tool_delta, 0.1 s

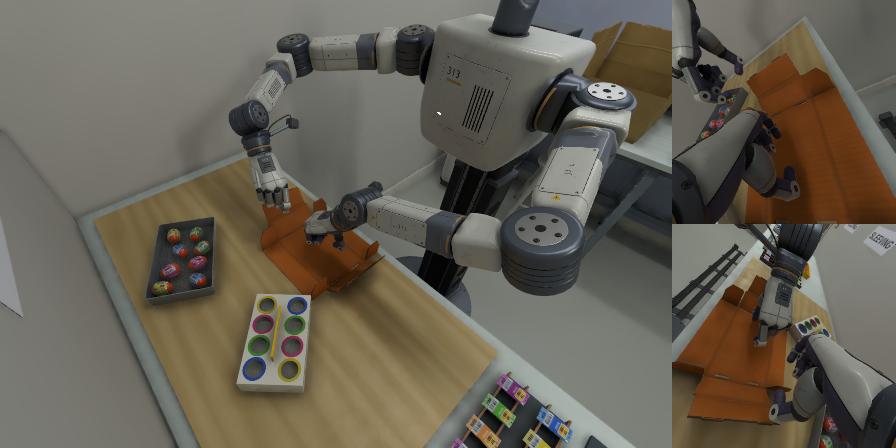R -137 558 615, 1 100 -2, 45 -3 -89, 29, tips 16 17 107, 16 78 108, 6 43 74, -10 40 66, -21 39 60. L -18 636 554, 0 100 0, 84 0 -54, 31, tips 17 -15 107, 16 -79 108, 6 -43 74, -10 -40 66, -21 -39 59. Base. Camera 688, 1 71 70, 100 -2 0

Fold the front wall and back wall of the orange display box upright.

R478512502501500500501t500500500i500500500m500500500r500500500l499500500 L517485477500500500499t500499499i500501499m500500501r500500500l500499500 B500500500
